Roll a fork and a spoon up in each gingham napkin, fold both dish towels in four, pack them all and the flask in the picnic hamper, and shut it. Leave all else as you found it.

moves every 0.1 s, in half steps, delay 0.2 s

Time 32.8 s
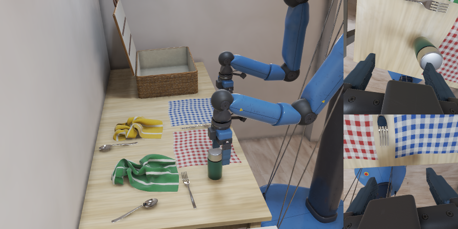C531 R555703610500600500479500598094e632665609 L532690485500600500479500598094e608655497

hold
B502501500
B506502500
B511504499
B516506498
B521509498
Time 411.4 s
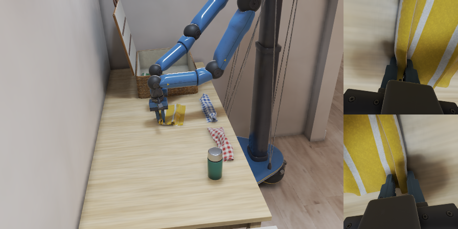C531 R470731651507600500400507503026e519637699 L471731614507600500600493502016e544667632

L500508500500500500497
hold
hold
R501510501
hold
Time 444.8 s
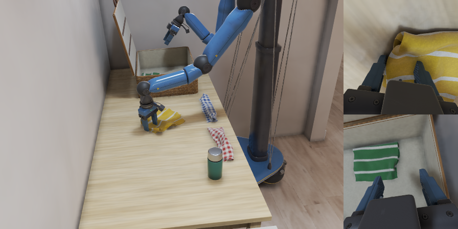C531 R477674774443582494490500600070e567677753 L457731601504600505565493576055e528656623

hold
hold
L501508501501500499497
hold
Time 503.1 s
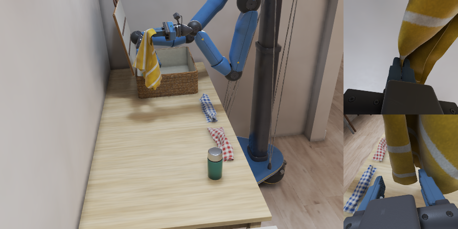C531 R465664643540547421411499455066e513648722 L461614631402499483517527405006e570677642

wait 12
R504500496
R506502492
R508506488
R509508483
R511508482
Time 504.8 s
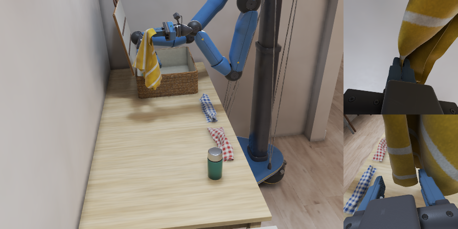C531 R465665641540547421411499455066e514648721 L461614631402499483517527405006e570677642

R509506483501500499500
R508504488
R505502490
hold
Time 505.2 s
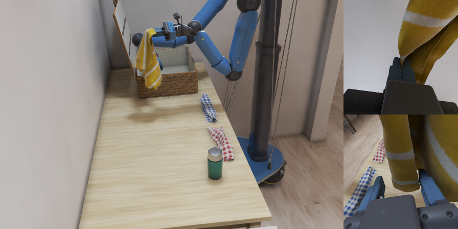C531 R467666638540547422411500455066e515648720 L461614631402499483517527405006e570677642

hold
hold
hold
hold
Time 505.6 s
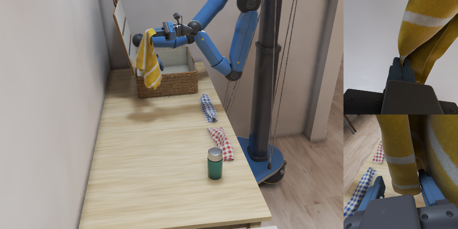C531 R468667637540547422411500455066e515648719 L461614631402499483517527405006e570677642

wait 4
R506502492
R509506486499498501500
R506504489
hold
hold
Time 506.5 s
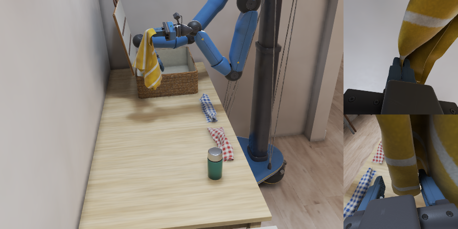C531 R469667635540547422411500454066e515648718 L461614631402499483517527405006e570677642

hold
hold
R497500500500500500460
R493500495500500500460
